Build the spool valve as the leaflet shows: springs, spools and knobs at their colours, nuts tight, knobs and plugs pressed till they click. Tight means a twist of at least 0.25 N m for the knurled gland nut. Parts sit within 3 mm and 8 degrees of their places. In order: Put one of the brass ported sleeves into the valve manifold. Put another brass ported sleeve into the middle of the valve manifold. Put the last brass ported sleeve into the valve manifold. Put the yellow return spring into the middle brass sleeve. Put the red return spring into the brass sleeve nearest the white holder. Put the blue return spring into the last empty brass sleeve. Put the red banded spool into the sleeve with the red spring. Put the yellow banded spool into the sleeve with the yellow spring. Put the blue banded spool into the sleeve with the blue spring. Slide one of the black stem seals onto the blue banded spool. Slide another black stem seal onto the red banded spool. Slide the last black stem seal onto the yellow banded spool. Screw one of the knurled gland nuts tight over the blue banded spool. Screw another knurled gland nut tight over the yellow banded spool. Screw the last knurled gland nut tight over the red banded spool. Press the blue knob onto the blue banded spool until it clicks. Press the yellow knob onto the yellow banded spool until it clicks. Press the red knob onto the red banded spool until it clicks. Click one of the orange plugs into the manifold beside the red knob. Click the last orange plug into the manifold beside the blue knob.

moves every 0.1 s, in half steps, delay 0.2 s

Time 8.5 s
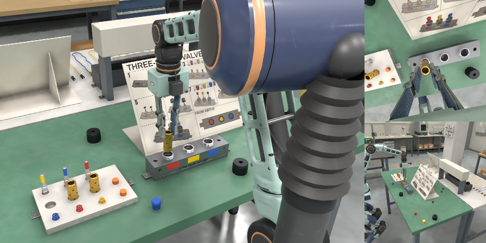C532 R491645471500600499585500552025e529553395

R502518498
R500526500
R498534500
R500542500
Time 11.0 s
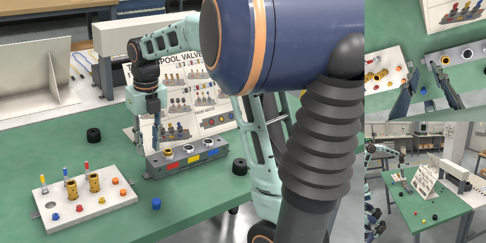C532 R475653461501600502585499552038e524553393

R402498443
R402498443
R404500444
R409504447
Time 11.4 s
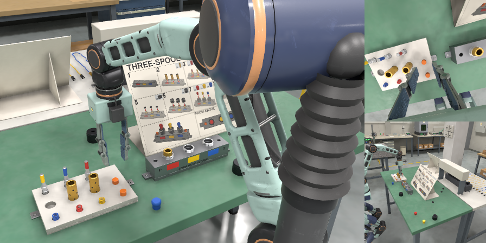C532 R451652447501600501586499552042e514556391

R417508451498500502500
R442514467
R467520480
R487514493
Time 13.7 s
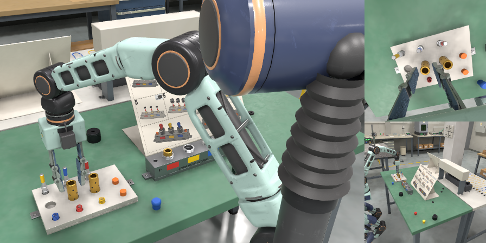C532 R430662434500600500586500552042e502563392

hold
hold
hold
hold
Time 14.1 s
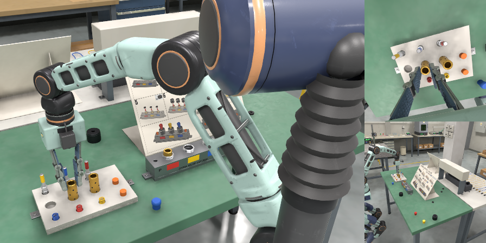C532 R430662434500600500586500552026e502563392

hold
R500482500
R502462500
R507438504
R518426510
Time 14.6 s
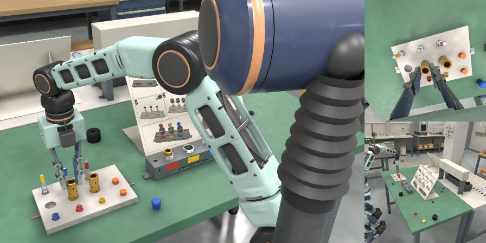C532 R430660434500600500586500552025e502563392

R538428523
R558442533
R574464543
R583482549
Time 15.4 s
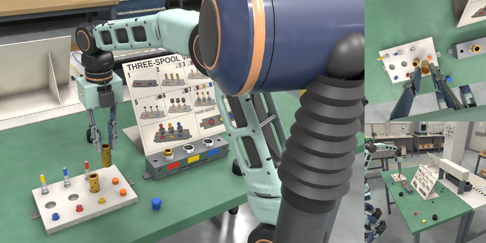C532 R454641448500600500586500552025e517555390

R589496553
R589496553
R589496553
R591498553
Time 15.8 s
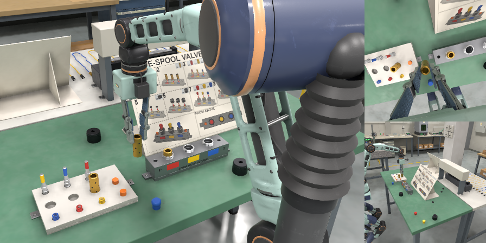C532 R473641460500600500586501552025e524552391

R591498553
R589500553
R581506549
R572514543
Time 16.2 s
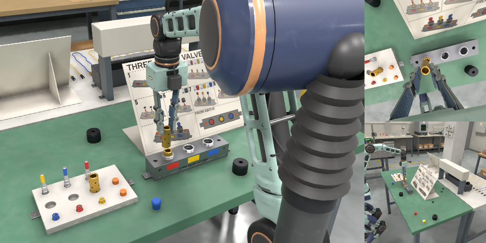C532 R495641473500600499585501552025e531552395

R551518530502500498500
R529518517
R511512507
hold
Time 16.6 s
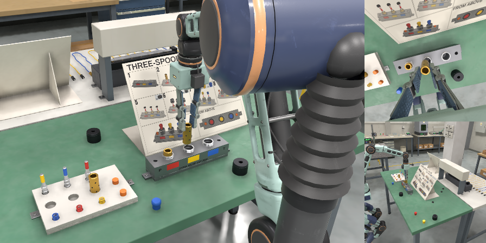C532 R506644480500600500586500552025e533553398

hold
R500498498
R500500498
R500508498
R500514498502500500500
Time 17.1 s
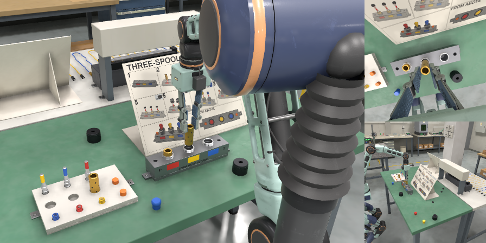C532 R507645480500600500586500552025e533553398

R498516498
R498518500
R500526500
R500536500
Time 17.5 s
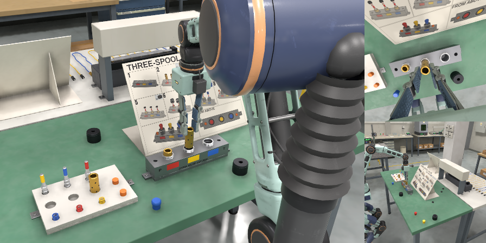C532 R507648480500600501586499552025e533553398

R500544500
R500544500
R500534500
R500520500
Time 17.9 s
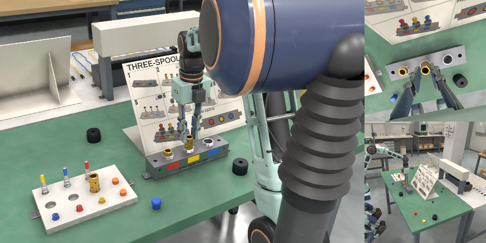C532 R507655480500600501585499552025e532554400

R500508500
hold
hold
R500500500500500500510
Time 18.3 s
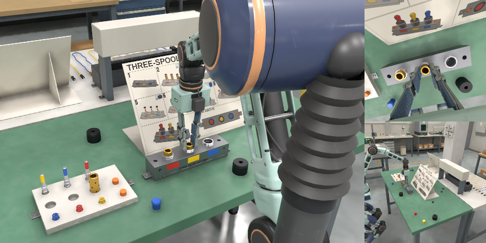C532 R507661480500600501585499552025e531555402

hold
hold
hold
hold
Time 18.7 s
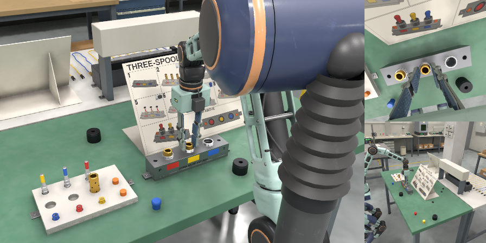C532 R507661480500600501585500552036e531555402

hold
R498484498
R493470494
R475464484
R455468473
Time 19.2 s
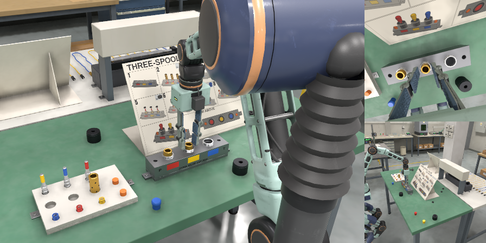C532 R507659479500600501586499552036e531555401

R433480462
R418492453500500500506
R411500447498500500500
R411498447
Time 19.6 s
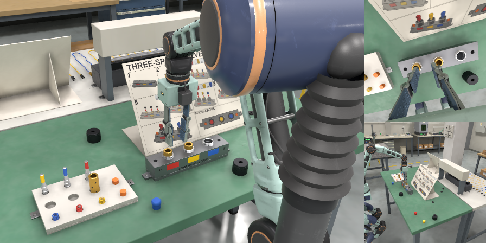C532 R493653471500600501585499552038e529553396

R413498450
R411500447
R409500447
R411500447
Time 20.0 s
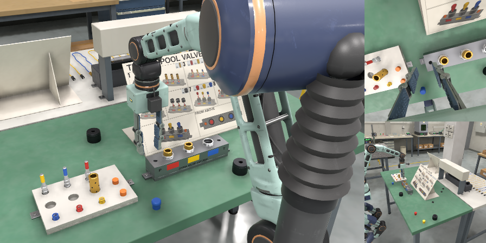C532 R476653461501600501586499552042e525553393

R411498449
R413498450
R418504453498500502500
R430510458
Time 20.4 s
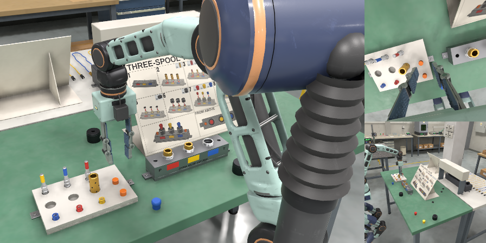C532 R457652450501600501586499552042e518555392

R453516473
R473518484
R489512493
hold
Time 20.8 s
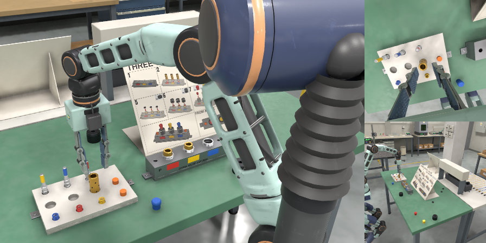C532 R444655442501600500586499552042e511558392

hold
R500512500
R500524500
R500526500
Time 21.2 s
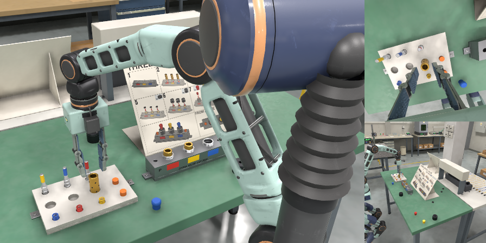C532 R443656442500600500586500552042e510558392

R500522500
R500514500
R500508500
R500504500
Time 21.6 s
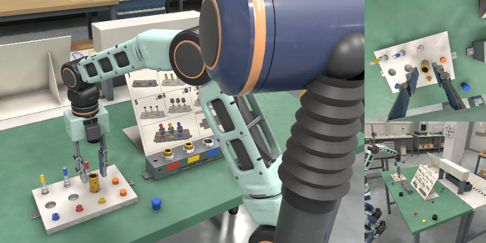C532 R443661442500600500586500552042e509559393

hold
hold
R500500500500500500460
R500500500500500500460
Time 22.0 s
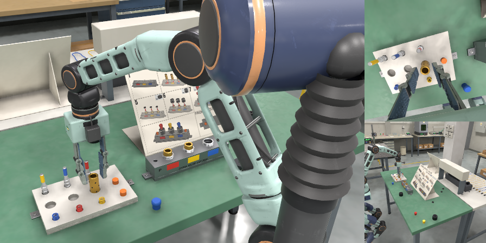C532 R443662442500600500586500552042e509559393

R500500500500500500460
hold
hold
hold
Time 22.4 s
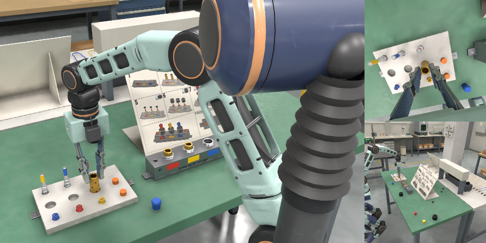C532 R443662442500600500586500552026e509559393

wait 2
R500482500
R502462500
R509440504
R520432511
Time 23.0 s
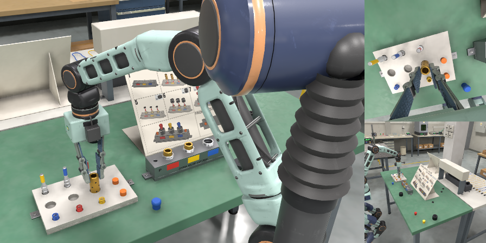C532 R443661442500600500586500552025e509559393

R543442526
R565460539
R581474549
R587478552
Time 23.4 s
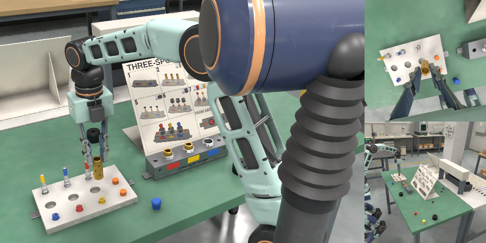C532 R447648445500600500586500552025e514556391

R591480553
R589480553
R591480553
R591482553
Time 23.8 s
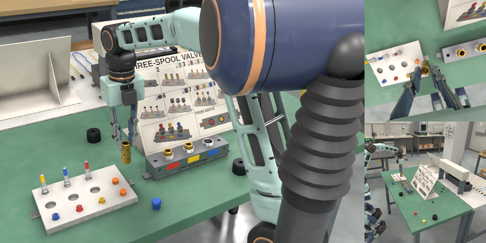C532 R466643456500600500586501552025e523553391

R591486553
R591490553
R589494553
R591498553
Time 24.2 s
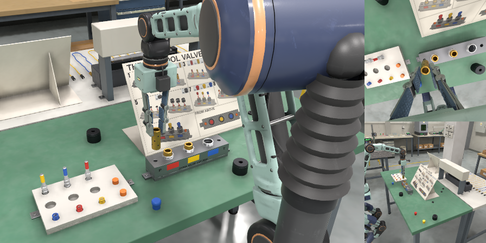C532 R486639467500600500586501552025e529552392

R591502553502500498500
R591504553
R585510552
R574520545
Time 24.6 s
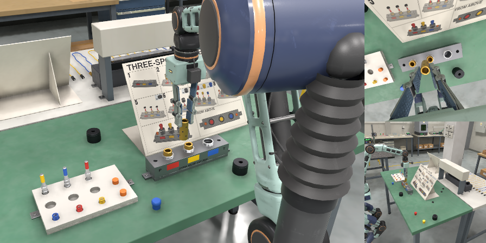C532 R505639479500600500586500552025e533553397

R551526530
R529524517
R511514507
hold
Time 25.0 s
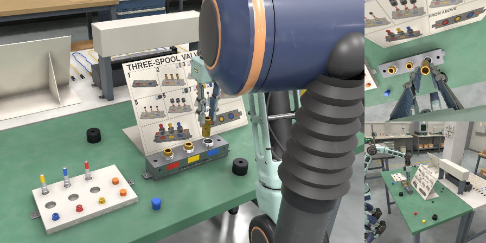C532 R522644489500600500586500552025e536555404

hold
hold
R498508498
R498516498
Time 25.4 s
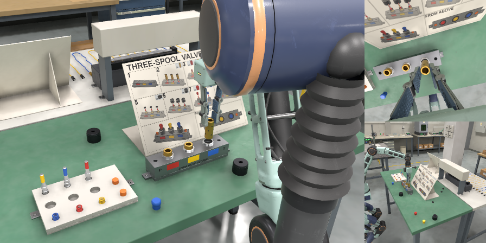C532 R523645489500600500586500552025e536555404

R498518500502500500500
R498518500
R500526500
R500536500
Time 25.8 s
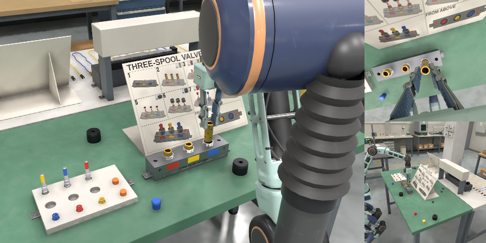C532 R522648489500600501586499552025e536556404

R500544500e489508512
R500544500
R500534500
R500520500
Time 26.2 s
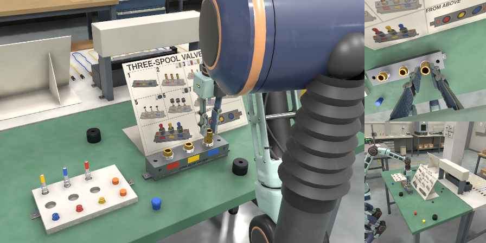C532 R522657489500600501586500552025e534557406

R500508498
hold
hold
R500500500500500500510
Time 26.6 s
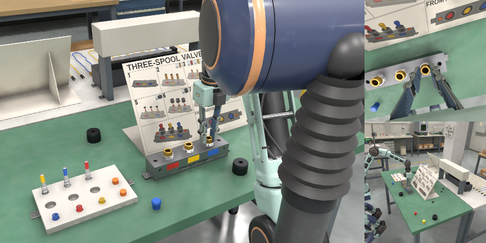C532 R522661489500600501586499552025e534558407

hold
hold
hold
hold
